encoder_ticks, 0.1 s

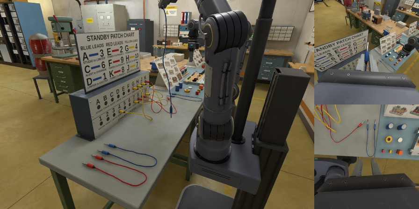R joints -19 -3 -35 82 -21 95 -27, 340 -421 311, 0 0 -100, 14 -99 0, 25. L joints -72 6 -19 58 -19 72 5, 383 -10 619, 67 -55 -50, -64 -77 0, 13. Torso joints 524. Base. Camera 19 797 544, 39 -81 -43, -90 -44 1
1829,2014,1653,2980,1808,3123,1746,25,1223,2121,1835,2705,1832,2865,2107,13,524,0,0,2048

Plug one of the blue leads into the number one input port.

1829,2014,1653,2980,1808,3123,1746,25,1223,2121,1834,2705,1832,2865,2107,0,524,0,0,2048
